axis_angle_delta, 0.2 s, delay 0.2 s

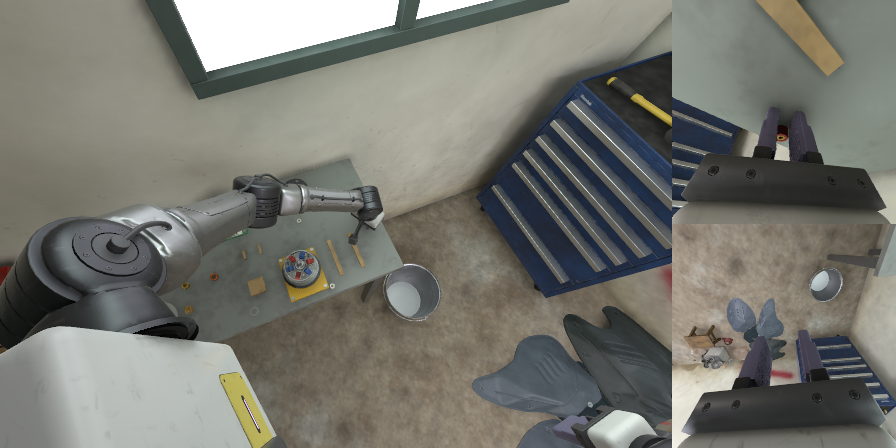R 400 -230 429, 0 0 -100, 16 99 1, 35. L 525 328 16, 13 4 -99, -28 96 1, 17. Base. Head 54 65. Camera 195 49 899, 25 34 -91, 81 -58 0

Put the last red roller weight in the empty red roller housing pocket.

right position: 0.0 0.0 0.0
left position: -0.5 -0.2 1.2; rotation: -0.69 0.06 0.72 4.2; gripper: 1.5
base: 0.0 0.0 0.0
